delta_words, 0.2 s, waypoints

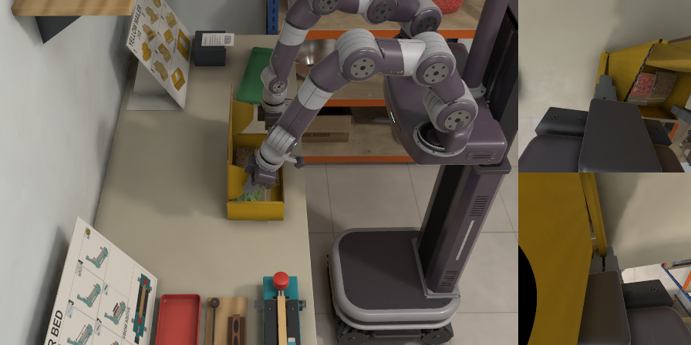R 41 1280 1341, -1 100 0, 0 0 100, 8. L -25 1206 1068, -37 92 10, -1 -11 99, 0. Base. Camera 1344, 0 73 68, 100 0 0

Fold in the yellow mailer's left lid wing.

R down 10 tipaway 0 close 8 L left 10 away 20 tipaway 1 open 1 B500501500
